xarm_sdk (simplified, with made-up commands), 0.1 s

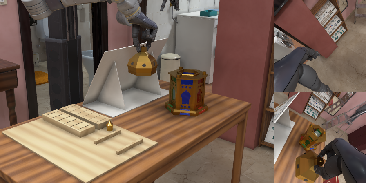R 488 -286 296, -1 -1 -100, 48 88 -1, 9, tips 15 30 124, 16 63 125, 7 45 63, -10 43 56, -22 42 51. L 244 548 355, 0 0 -100, -50 -86 0, 96, tips 15 12 123, 21 -106 124, 4 -106 125, -13 -107 122, -28 -104 102. Base. Camera 1036 -1378 553, -44 84 -33, 88 47 1
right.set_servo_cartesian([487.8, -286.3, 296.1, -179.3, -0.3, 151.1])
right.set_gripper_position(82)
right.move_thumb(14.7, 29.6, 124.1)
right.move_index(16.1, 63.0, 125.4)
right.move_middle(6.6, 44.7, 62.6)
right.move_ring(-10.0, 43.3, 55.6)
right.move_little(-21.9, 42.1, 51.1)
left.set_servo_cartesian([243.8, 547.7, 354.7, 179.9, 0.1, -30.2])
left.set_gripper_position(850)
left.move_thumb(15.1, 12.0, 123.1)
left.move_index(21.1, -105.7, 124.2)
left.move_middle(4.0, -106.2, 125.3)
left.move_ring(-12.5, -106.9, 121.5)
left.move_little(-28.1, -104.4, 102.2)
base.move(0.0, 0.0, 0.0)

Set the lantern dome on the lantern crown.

right.set_servo_cartesian([519.0, -229.1, 306.4, -179.4, 0.3, 147.6])
right.set_gripper_position(0)
right.move_thumb(16.2, 46.1, 119.1)
right.move_index(17.4, 47.4, 120.3)
right.move_middle(6.6, 44.7, 62.5)
right.move_ring(-10.1, 43.5, 55.3)
right.move_little(-21.5, 42.1, 51.2)
left.set_servo_cartesian([243.7, 547.9, 355.0, 179.9, 0.1, -30.2])
